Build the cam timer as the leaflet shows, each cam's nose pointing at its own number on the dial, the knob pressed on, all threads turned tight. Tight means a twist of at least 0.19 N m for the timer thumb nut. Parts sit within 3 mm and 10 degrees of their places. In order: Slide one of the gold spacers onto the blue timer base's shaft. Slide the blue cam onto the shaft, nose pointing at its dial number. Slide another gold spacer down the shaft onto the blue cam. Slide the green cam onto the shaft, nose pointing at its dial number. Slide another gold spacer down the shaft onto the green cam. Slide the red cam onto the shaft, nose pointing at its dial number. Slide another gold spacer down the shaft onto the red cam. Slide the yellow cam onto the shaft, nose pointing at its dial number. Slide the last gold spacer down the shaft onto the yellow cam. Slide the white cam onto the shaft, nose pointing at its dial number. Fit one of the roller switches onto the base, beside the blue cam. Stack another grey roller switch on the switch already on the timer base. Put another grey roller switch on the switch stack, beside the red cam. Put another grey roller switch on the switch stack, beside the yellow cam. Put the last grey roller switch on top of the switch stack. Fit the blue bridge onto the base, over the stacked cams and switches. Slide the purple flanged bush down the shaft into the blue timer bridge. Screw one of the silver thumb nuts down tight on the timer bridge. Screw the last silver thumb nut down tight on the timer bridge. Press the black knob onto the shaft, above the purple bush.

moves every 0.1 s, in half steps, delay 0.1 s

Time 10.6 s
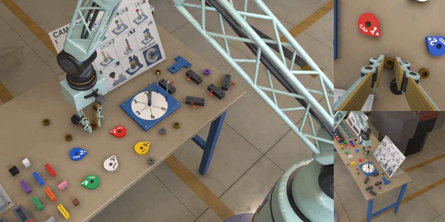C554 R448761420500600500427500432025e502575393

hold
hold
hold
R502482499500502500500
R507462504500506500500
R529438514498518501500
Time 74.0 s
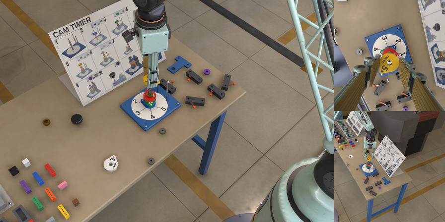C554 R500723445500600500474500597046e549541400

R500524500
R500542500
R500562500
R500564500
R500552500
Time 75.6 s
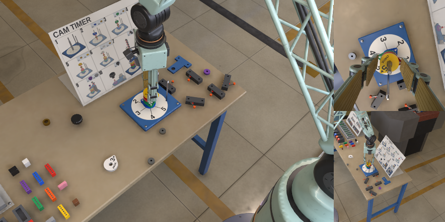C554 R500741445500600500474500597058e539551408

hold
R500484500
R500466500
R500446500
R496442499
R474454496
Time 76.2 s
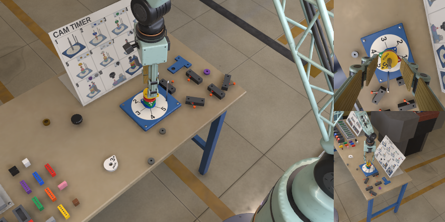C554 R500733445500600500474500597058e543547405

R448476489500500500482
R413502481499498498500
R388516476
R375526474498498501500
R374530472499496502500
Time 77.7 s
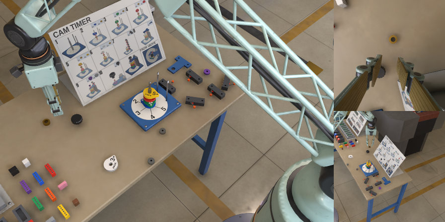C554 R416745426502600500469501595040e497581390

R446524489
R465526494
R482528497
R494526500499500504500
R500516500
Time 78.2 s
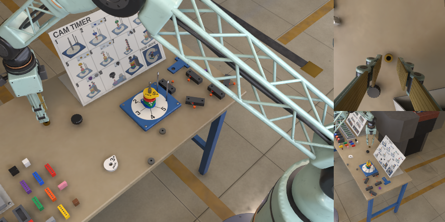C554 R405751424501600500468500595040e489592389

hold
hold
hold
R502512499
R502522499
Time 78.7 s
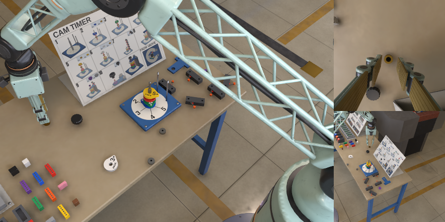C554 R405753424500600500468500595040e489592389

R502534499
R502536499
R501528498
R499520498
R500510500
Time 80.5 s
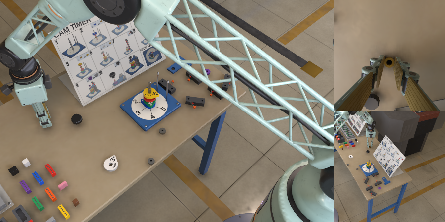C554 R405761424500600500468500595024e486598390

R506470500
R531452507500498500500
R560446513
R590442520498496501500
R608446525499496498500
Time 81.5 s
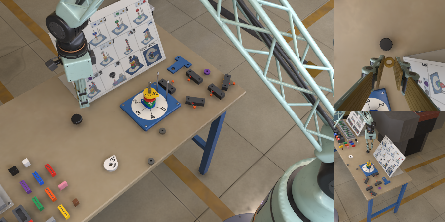C554 R445739432497600501463499593024e511566394

R620454528498496494500
R620454528498494494500
R619456526
R617456527500496494500
R613458526500496494500
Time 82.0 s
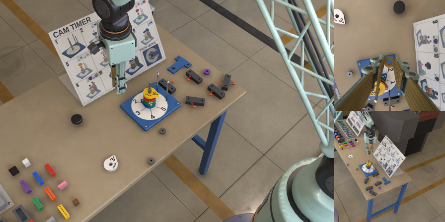C554 R476727440497600500459499591024e533549397

R599464522500496494500
R581474519498496494500
R561486515
R545498511
R523510506
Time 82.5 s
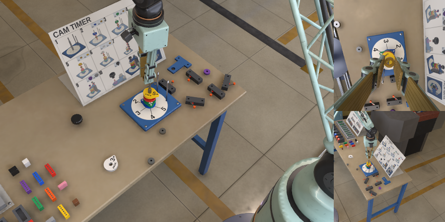C554 R498720444498600500456500590024e550540398

R507516504
R501514502
hold
hold
hold
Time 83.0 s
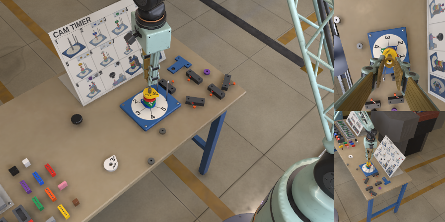C554 R500722445500600500456500590024e549541400

R500510500
R500522500
R498540501
R500552500
R500556500
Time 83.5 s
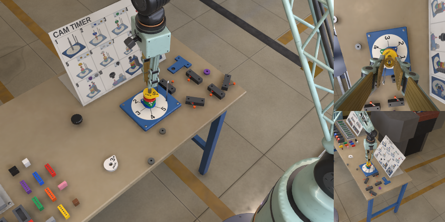C554 R500728445500600499456501590024e547543402

R500550500
R500536500
R500522500
hold
hold
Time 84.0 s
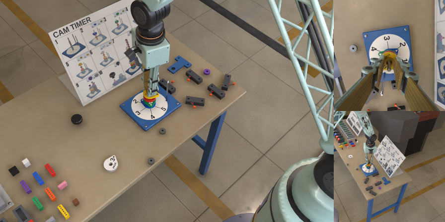C554 R500738445500600500456500590024e541550407

R500500500500500500512
hold
hold
hold
hold
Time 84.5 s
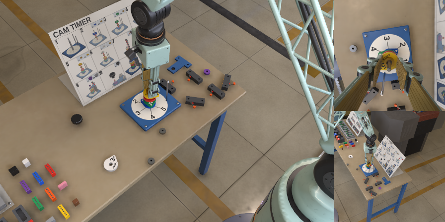C554 R500738445500600500456500590036e541550407

hold
R500482500
R499458498
R498420494500498500500
R495400489500496500500
R487410471500490500500
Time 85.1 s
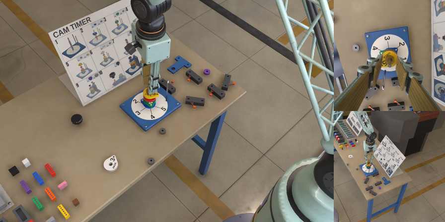C554 R500730445500600500456500590036e546544403

R476444449499484498526
R460494424499476498500
R452532404499470498500
R446556391498466499500
R444564385498464499500
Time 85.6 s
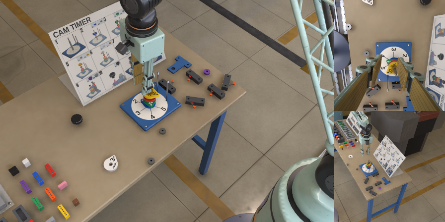C554 R492719430500600501442499581046e546538389

R444564385498462501500
R444566385497462503500
R444566387497464503500
R447564389497466503500
R454556403496470501500
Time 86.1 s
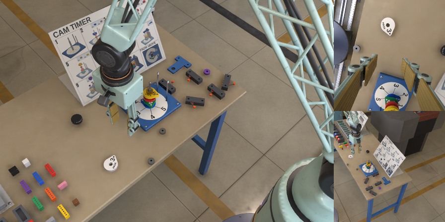C554 R478736400501600502418500558062e525546377

R464548423495476504500
R473542446495482504500
R482538462495488504500
R490534480
R498528492
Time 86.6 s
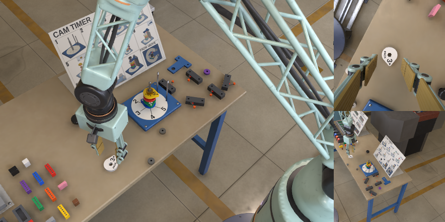C554 R469749382501600501408500540062e511555367

R501518498
R502506499
hold
R500500500500500500500
hold
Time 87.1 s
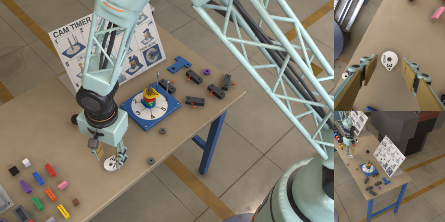C554 R468753381500600500408500540062e509558369

hold
R501510502
R501520502
R498532501
R500536500
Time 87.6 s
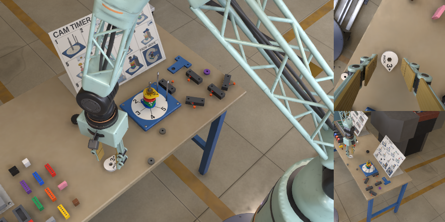C554 R468755381500600500408500540062e507559369

R500532500
R500520500
R500508500
hold
hold
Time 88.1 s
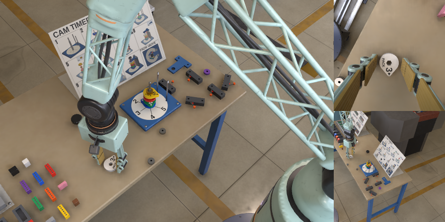C554 R468761381500600500408500540062e503564370

R500500500500500500474
hold
hold
hold
hold
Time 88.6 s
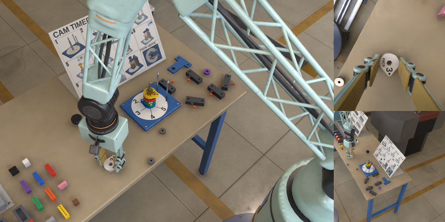C554 R468761381500600500408500540046e503564370

hold
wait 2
R501484502500498500500
R504466505500494500500
R512450519500478500500
R517448536500458500500
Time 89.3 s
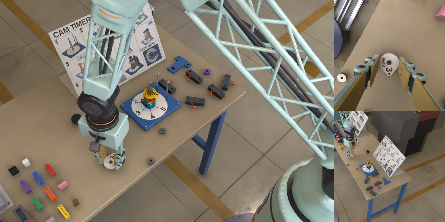C554 R469757382500600500407500536046e505562370

R524450551499442498500
R528458558499434498500
R531464561499430498500
R530464562502430499500
R530462562502430499500
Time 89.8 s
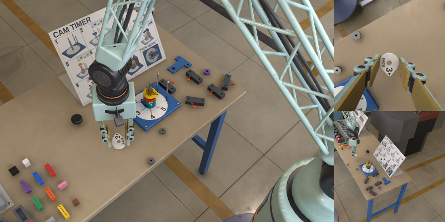C554 R476745396499600499402499480046e518553377

R531464561503430497500
R531464561503430497500
R529464560502430499500
R530462562502430499500
R531462561501428498500
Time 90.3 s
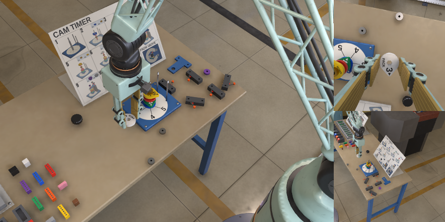C554 R484735412499600499434499425046e530546385

R529464560503430497500
R529464560504430499500
R531464561502430499500
R531464561501430498500
R530464562501430498500
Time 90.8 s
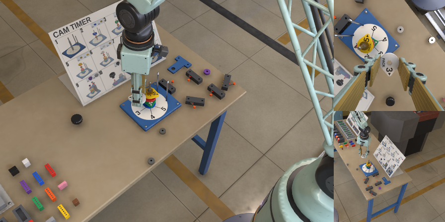C554 R492725428499600499493499400046e542541391

R528466558504432499500
R528470558502434499500
R525482549502444499500
R520500538501458498500
R511516522504474499500
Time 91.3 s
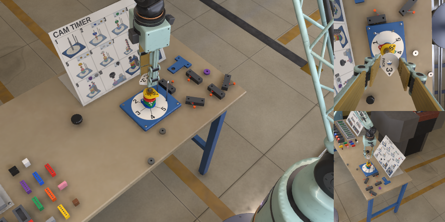C554 R499718443499600499549499413046e551538396

R504526511504488499500
R501522502
hold
hold
hold
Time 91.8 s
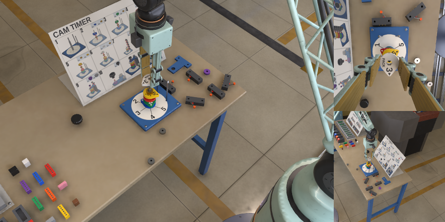C554 R500722445500600500556500417046e549541399

R500502500
R502508499
R500516500
R500524500
R500530500
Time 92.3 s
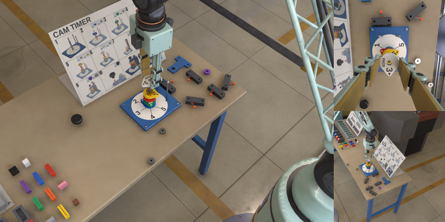C554 R500724445500600500556500417046e548541400

R500544500
R500552500
R500542500
R500524500
R502508499
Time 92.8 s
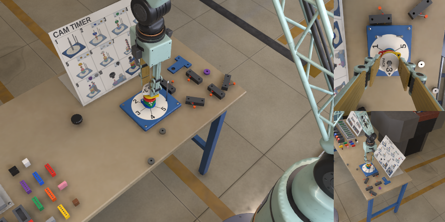C554 R500735445500600500556501417046e543547405

R500504500
hold
hold
R500500500500500500512
hold
hold
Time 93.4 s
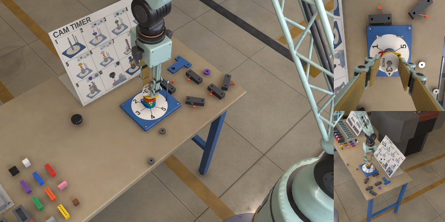C554 R500736445500600500556500417046e542548406

hold
hold
hold
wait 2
R500482500
R503464503
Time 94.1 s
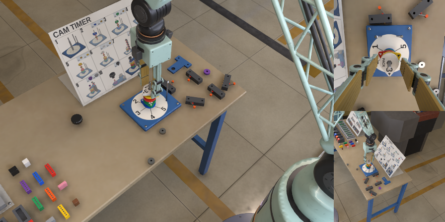C554 R500736445500600500556500417058e542548406

R511450515500496500500
R523452533499492498530
R542458562498488499500
R560468586498482501500
R564496591500482500500
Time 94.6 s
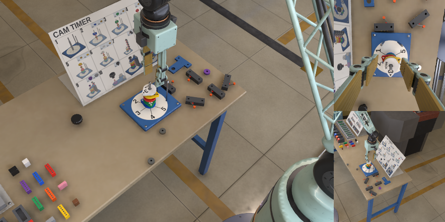C554 R505724452500600500561500420059e551542404

R553524576501486498500
R534544550501490498500
R520552531
R514554517504496499500
R508556512
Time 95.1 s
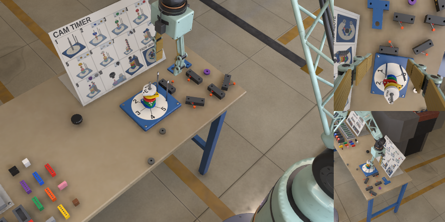C554 R516730469499600498569499428088e557547418

R507556508504498499500
R504556505
R503558503
R502554501
R502544501
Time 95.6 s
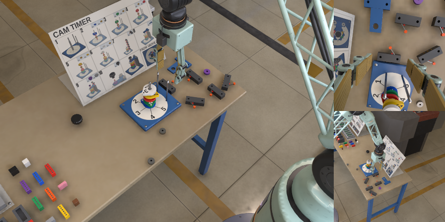C554 R518745471500600500571500429088e551557426

R500534500
R500520500
hold
hold
hold
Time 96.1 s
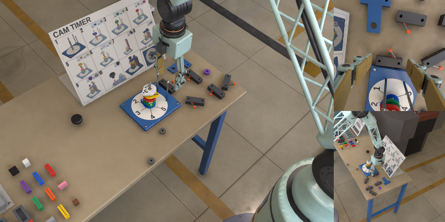C554 R518753471500600500571500429088e548562430

R500510500
R500520500
R500532500
R499536498
R500532500500498500500
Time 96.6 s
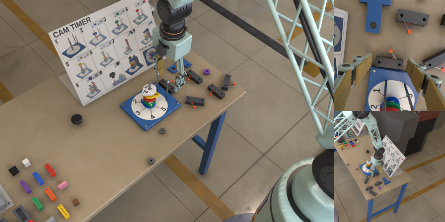C554 R518756471500600500571500429088e547564432

R498520501
R500508500
hold
hold
R500500500500500500474
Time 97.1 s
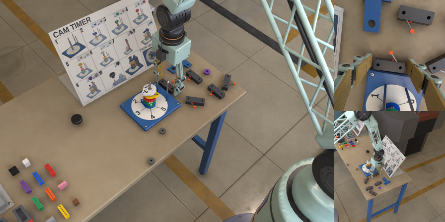C554 R518761471500600500571500430088e545568435

hold
hold
hold
hold
hold
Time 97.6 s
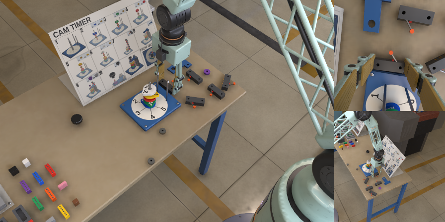C554 R518761471500600500571500430073e545568435

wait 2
R500482500
R500460500500504500500
R501424496500514500500
R498400494500526500500
R497394490498548499500
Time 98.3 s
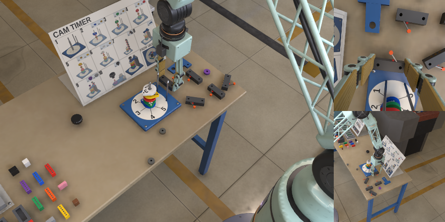C554 R518753471500600501568501427073e548562430

R495406489498566499500
R492426488498576499500
R493442483498578499500
R491458486498578501500
R491466486498578501500
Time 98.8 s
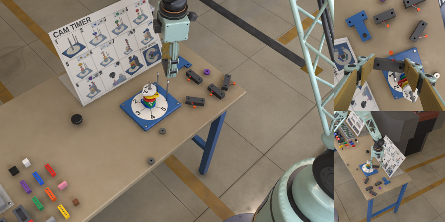C554 R517730468500600501516501401073e556547416

R493472485498578501500
R493478485498578501500
R494482487498578501500
R494484487500578500500
R493488485499578498500
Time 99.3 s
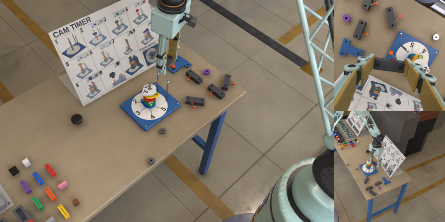C554 R515723464500600500446500416073e558542411

R493488483498576499500
R493490485498576501500
R494490487498576501500
R494490487500578500500
R493492485500578500500
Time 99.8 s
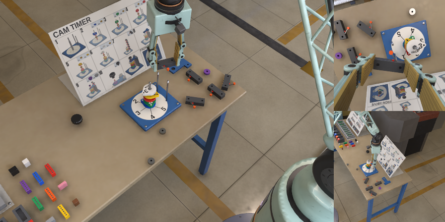C554 R513720461500600500404500471073e558540407

R493496485500578500500
R493498485498576501500
R493502485498576501500
R494506487500574500500
R495516489500564500500
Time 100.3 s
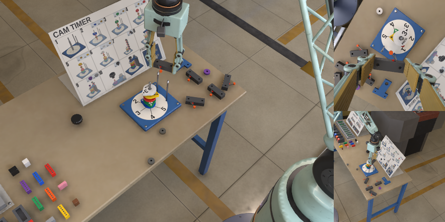C554 R512719457500600500409500542073e558539405

R495524491500550500500
R498528494501530502500
R499526498
R500516500
R500506500500500500500
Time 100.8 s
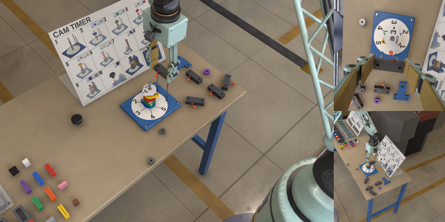C554 R511725455500600500431500573073e554542407

hold
hold
R500508500
R500516500
R500524500500502500500
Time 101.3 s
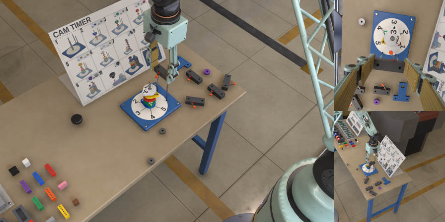C554 R511726455500600500431500573073e554542407

R500532500
R500552500
R500574500
R500592500
R500588500
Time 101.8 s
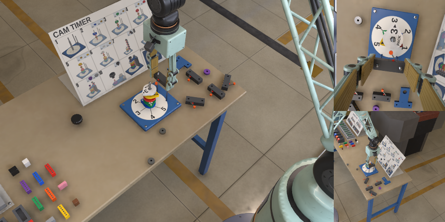C554 R511738455500600500432500573073e548549414

R500576500
R500564500
R502540499
R501524498
hold
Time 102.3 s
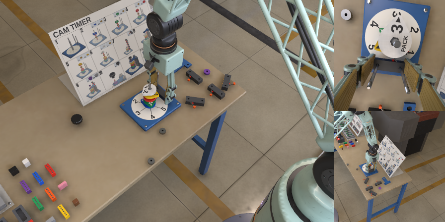C554 R511757455500600500432500573073e539562423

R500502500
R500500500
hold
hold
hold
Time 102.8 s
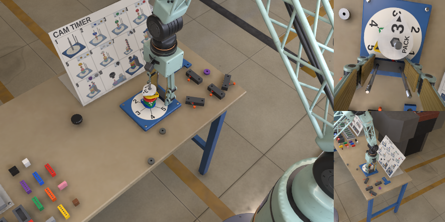C554 R511758455500600500432500573073e539563424

R500500500500500500511
hold
hold
hold
hold
